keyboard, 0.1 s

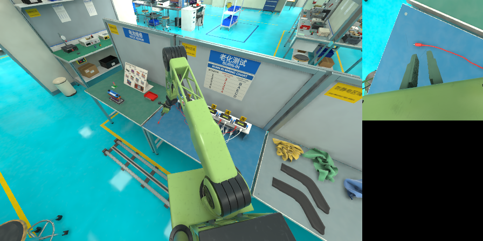R -207 970 839, -50 87 -5, -10 0 100, 21. Base. Head -10 52. Camera 1088, 0 79 62, 100 0 0

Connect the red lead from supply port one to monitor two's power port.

> a11 f4 s4 q7
